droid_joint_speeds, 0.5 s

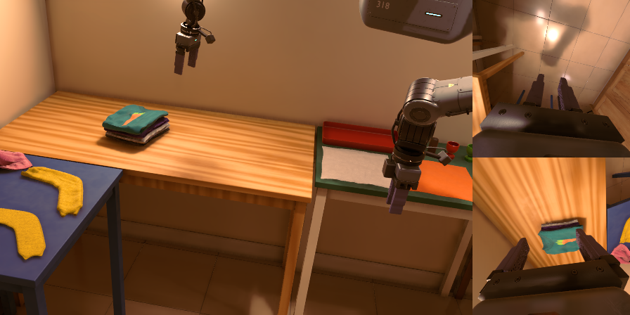R joints 81 34 110 89 71 -13 -140, 161 -726 1103, 4 -12 -99, 95 30 0, 94. L joints 74 36 -113 114 -64 -25 108, 330 160 1018, 0 0 -100, 84 54 0, 30. Torso joints 672. Base. Camera 1336 425 1628, -70 -53 -47, -63 77 7

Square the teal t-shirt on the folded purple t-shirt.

done
